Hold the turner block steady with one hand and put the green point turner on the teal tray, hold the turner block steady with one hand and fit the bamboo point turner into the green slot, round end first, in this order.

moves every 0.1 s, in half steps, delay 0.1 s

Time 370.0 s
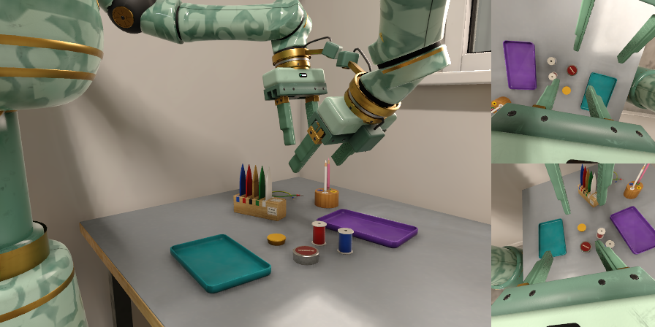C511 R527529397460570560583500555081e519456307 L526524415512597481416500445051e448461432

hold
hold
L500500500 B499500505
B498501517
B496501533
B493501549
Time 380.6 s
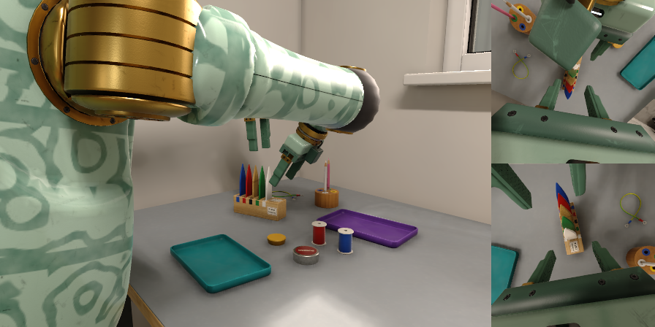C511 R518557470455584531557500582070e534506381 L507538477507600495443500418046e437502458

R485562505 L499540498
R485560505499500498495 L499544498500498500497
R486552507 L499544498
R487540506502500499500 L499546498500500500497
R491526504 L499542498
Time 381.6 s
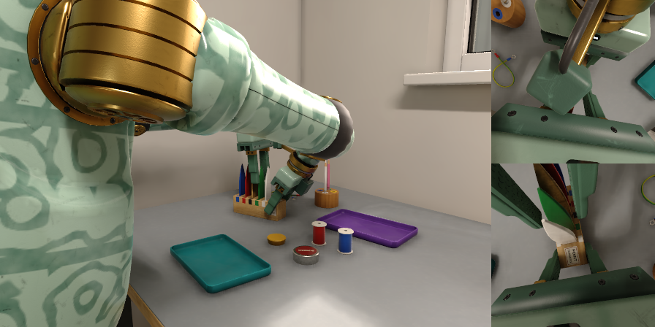C511 R514574472455584530556500583044e527515385 L507558478507600495444500417037e436513457

hold
hold
L500498500
L500498500500500500475
hold
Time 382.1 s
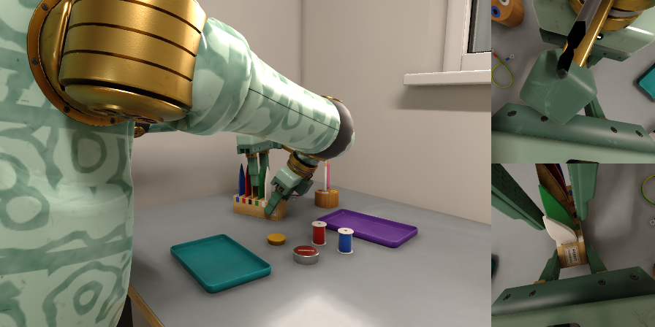C511 R514574472455584530556500583044e527515385 L507558478507600495444500417025e436513456

hold
hold
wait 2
L499492498
L499484498
L500468500
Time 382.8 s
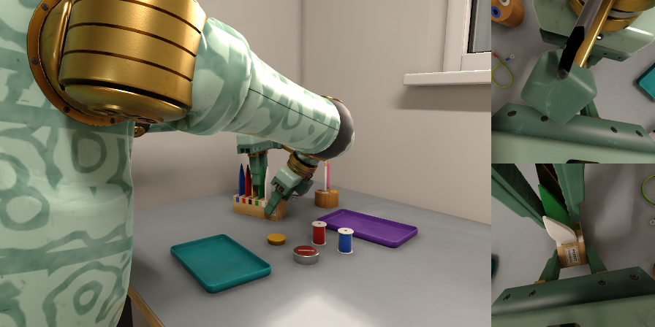C511 R514574472455584530556500583044e527515385 L507557477507600495444500417023e436513457

L500456500
L499452498
L499458498
L500472500
L500486500
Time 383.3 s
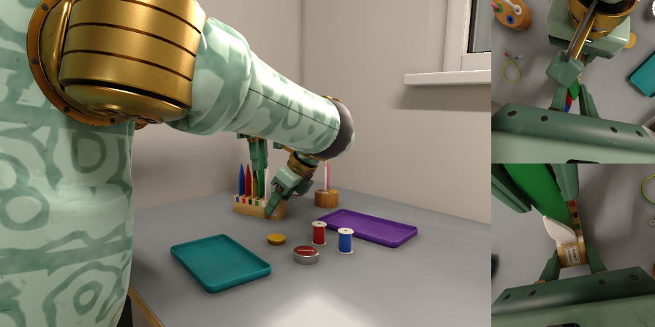C511 R514574472455584530556500583044e527515385 L507547477507600495444500417023e436508458

L499494498
hold
hold
hold
L500484500
L500464500
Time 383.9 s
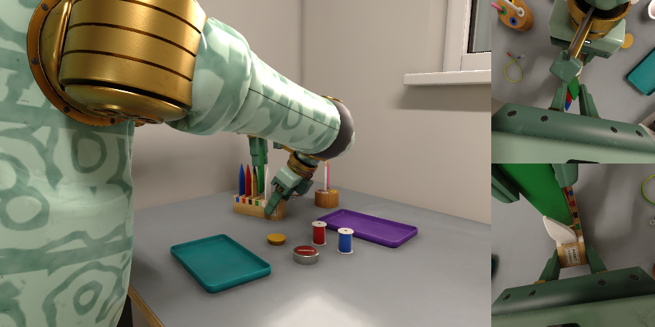C511 R514574472455584530556501583044e527515385 L507545477507600495444500417023e436507458

L499434498
L498414496500502500500
L495416485496506497500
L492434470495512494500
L485462452490520489500
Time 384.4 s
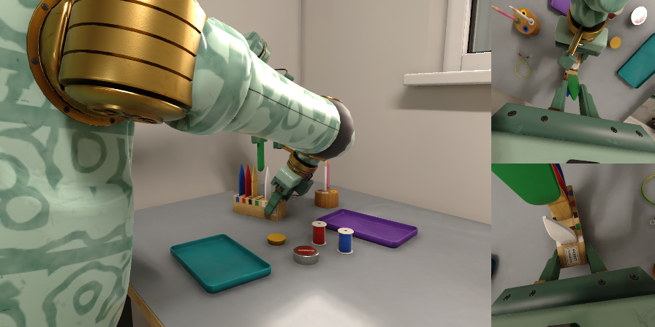C511 R514574472455584530556500583044e527515385 L507528475509599494442500418023e436498460

L480486436487528486500
L475500426484532486500
L475504421482532486500
L475504421480532487500e475546508
L475504421480532487500
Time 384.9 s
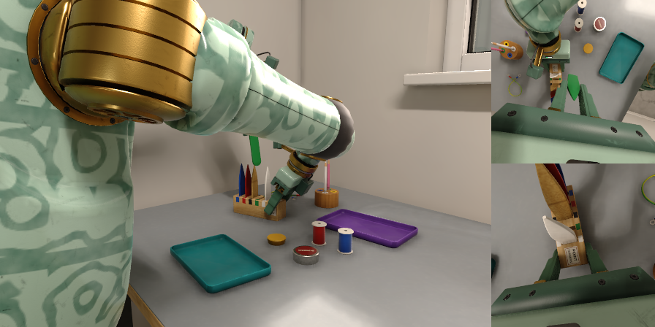C511 R514574472455584530556500583044e527515385 L502525458518596480424501436023e428508465

L473504422479532488500
L472508420479534488500
L472518420478532491500
L472532420478532491500
L470548421477532494500
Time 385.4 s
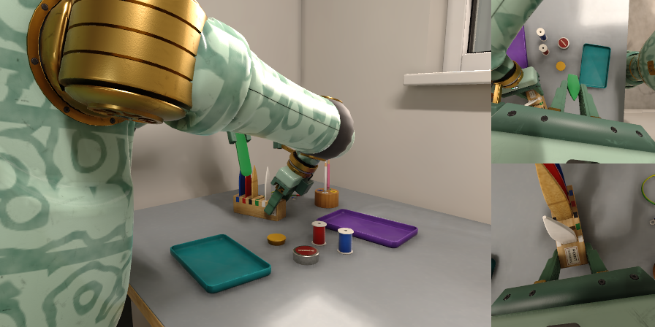C511 R514574472455584530556500583044e527515385 L494529436518588456407500463023e423520464

L470562421477534494500
L470566421478532495500
L469564424478530495500
L471562432480528496500
L476560441481526498500
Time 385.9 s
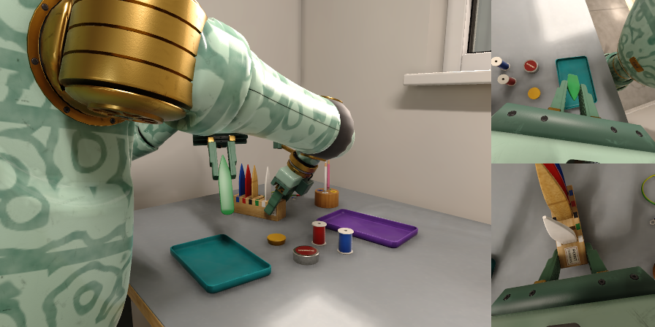C511 R514574472455584530556500583044e527515385 L486546417506576436401500490023e419538454

L479556452485520501500
L482550460489516501500
L488536470493512499500
L491522482496508500500
L496512493
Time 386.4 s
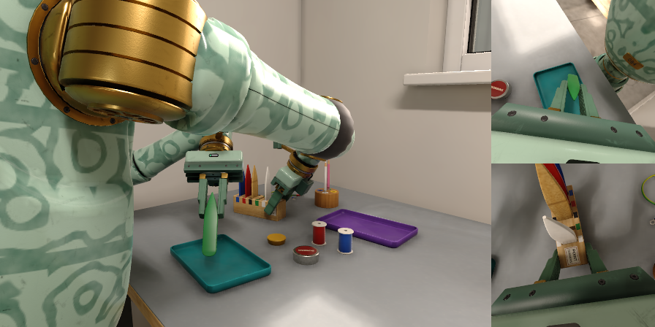C511 R514574472455584530556500583044e527515385 L483557408497570429400500503023e417547447

L498504496
L499500498
hold
hold
hold
L500504504
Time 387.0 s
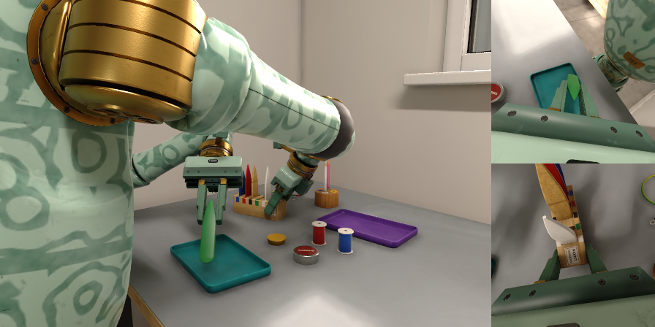C511 R514574472455584530556500583044e527515385 L482558407497570428400499504023e417547447

L502512508500500500504
L502524513
L503532519e495514485
L501538524e495514485
L502540526e494508496
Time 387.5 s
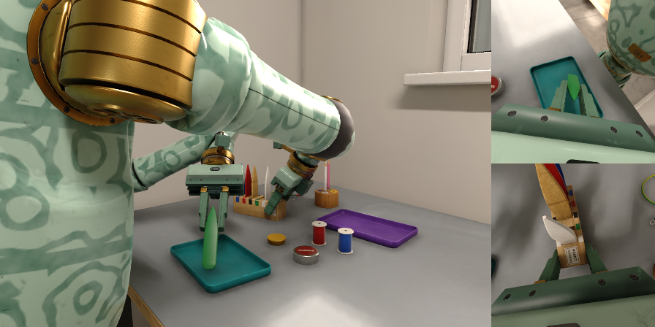C511 R514574472455584530556500583044e527515385 L483565411496569428400499504023e416549445

L502538523e491502504
L500538518e494504501
L499532512
L499526507
L500516504
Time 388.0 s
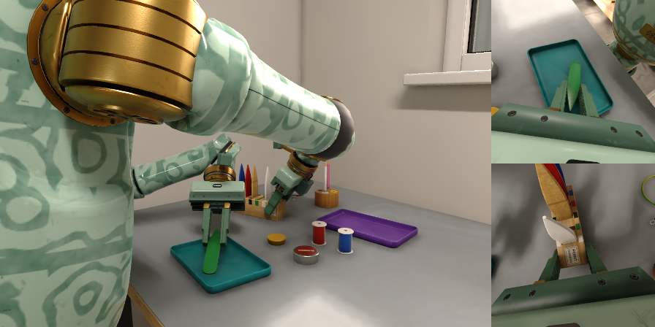C511 R514574472455584530556500583044e527515385 L483574416496569428400499504023e415550444

L499510503
L500504500
L500502500500500500511
hold
hold
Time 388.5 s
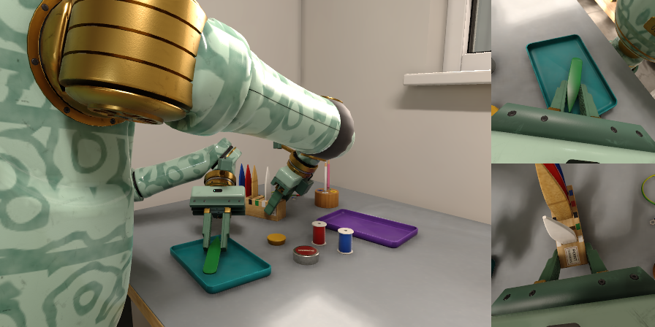C511 R514574472455584530556500583044e527515385 L483575416496569428400499504034e415551444

L499498498
hold
hold
hold
L501488502
L500476504500500500504
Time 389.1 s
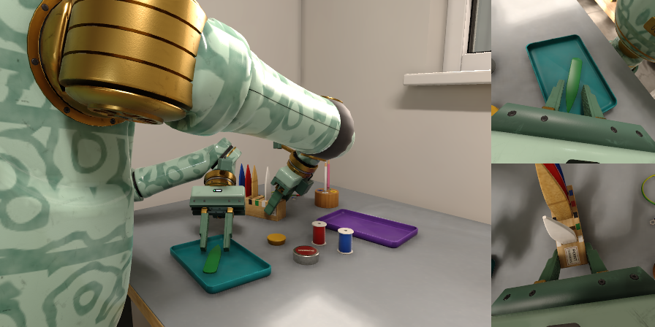C511 R514574472455584530556500583044e527515385 L483574416496569428400499504034e415550444

L502460513502498499500
L504450522504494498500
L510450535509486500500
L516456546514480502500
L520464555519474502500e502476523
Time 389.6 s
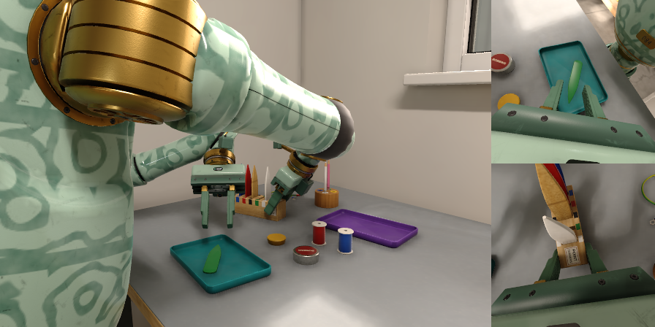C511 R514574472455584530556500583044e527515385 L486562425504575434400499493038e415544452

L524468557521470501503
L524472562521468503500
L522472563522468505500
L521472561521470507500
L521470561521470507500
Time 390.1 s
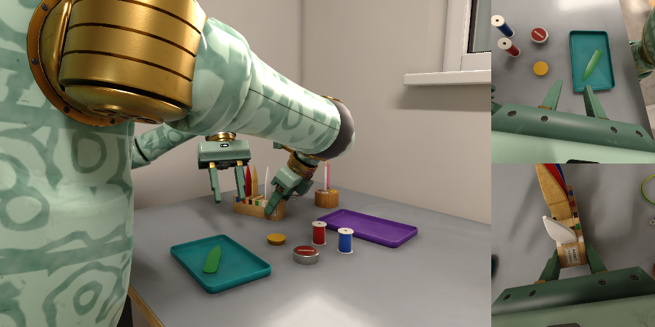C511 R514574472455584530556500583044e527515385 L492555441517587453406499465041e416536458

L520470564521470507500e513464518
L520470564520468508500
L519470562519468511500
L517470563520468513503
L516470561520470513500
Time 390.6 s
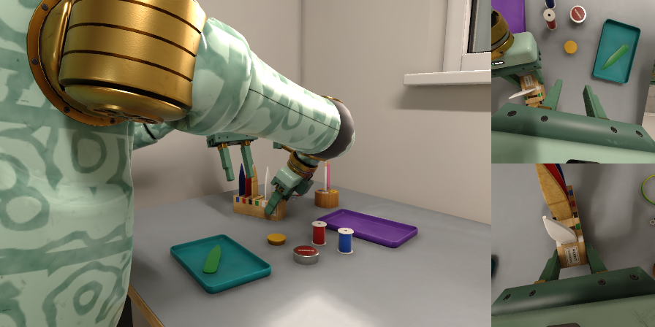C511 R514574472455584530556500583044e527515385 L497548456519594472419499442042e420524463

L516470561518470514500
L517472563518470514500
L517474563516470514500
L516484561513472514500
L515494557512476512500
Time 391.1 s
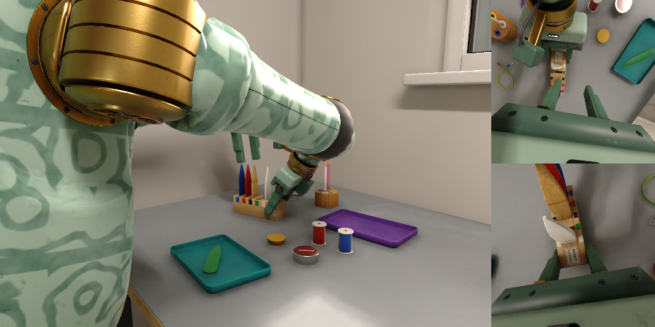C511 R514574472455584530556500583044e527515385 L501541473511599490437499422044e428510464

L511502546509484509500
L508504530504492505500
L504504513503496501500
L503502505503498501500
hold
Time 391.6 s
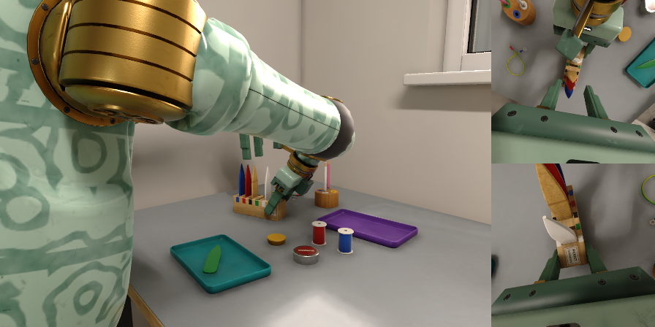C511 R514574472455584530556500583044e527515385 L503542480507600495444499417044e433506461

L500500500
hold
hold
L499512498
L499526498500500500494
L499548498
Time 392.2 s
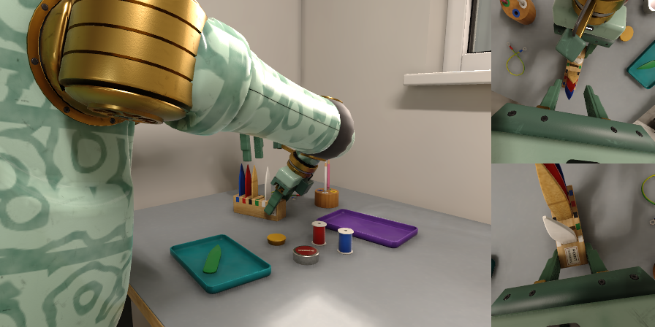C511 R514574472455584530556500583044e527515385 L503545480507600495444500417038e433508461

L499566498500502500497
L499572498
L499564498
L499546498
L499526498
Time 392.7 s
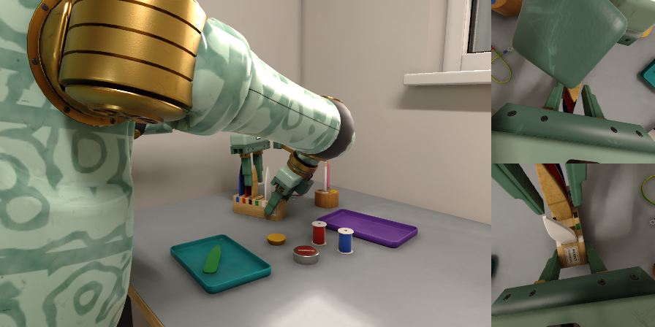C511 R514574472455584530556501583044e527515385 L503561480506600495443499418035e432516459

L499512498
hold
hold
L500498500500500500477
hold
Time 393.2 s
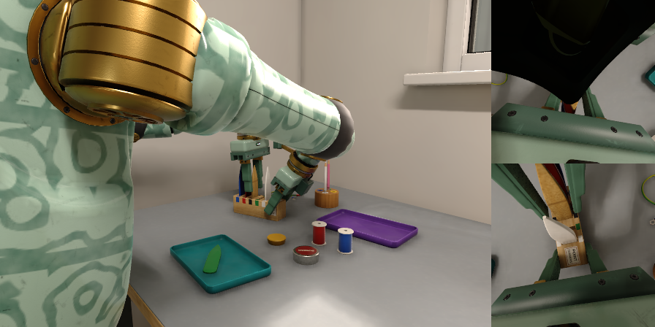C511 R514574472455584530556500583044e527515385 L503563480506600495443499418026e432517459

hold
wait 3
L500492500
L500482500
L499468498
L497458499
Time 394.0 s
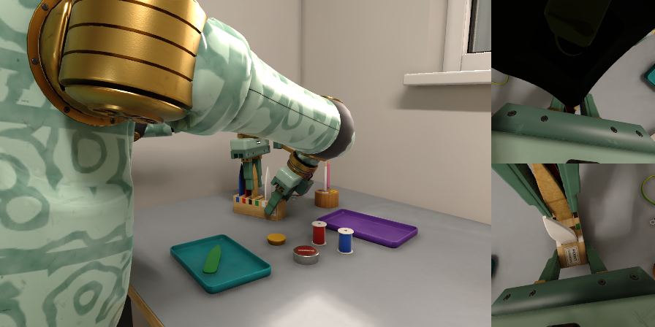C511 R514574472455584530556500583044e527515385 L503560480506600495443499418024e432515459

L500454500
L500458500
L499472498
L499486498
L500494500
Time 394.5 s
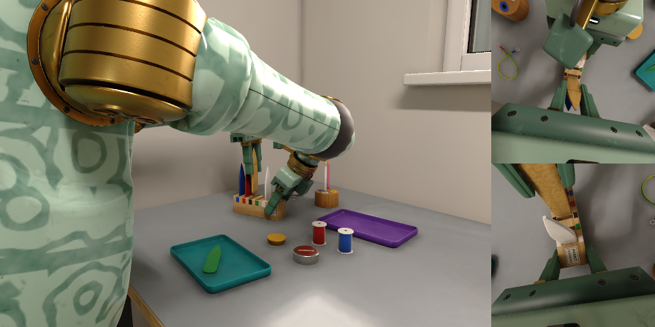C511 R514574472455584530556500583044e527515385 L503551480506600495443500418024e432511460

hold
hold
L503498496
L507498492
L513500489
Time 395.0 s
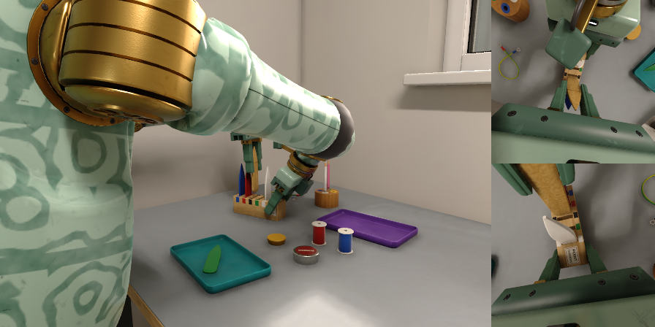C511 R514574472455584530556500583044e527515385 L504551479506600495443499418024e433511460

L516502488
L514506489
L511508490
L505508496501500497500
L504504498
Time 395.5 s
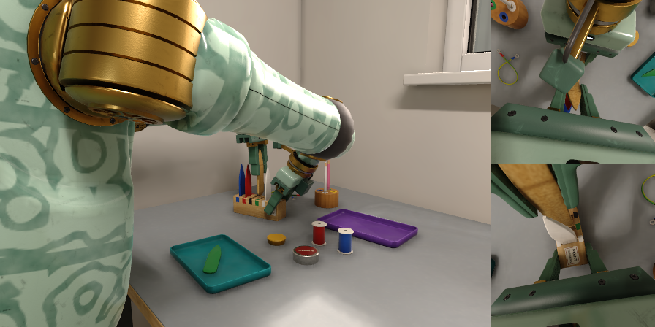C511 R514574472455584530556500583044e527515385 L507552477507600495443500418024e436510457

L500502500
hold
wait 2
L499502498
L499504498
L497508499
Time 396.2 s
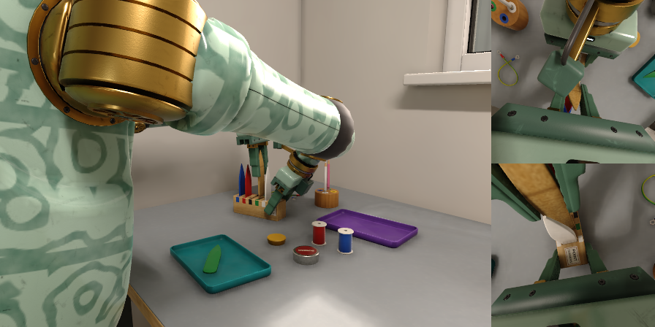C511 R514574472455584530556500583044e527515385 L507553477507600495443500418024e435511457

L498508501
L500510500
L499508498
L499504498
hold
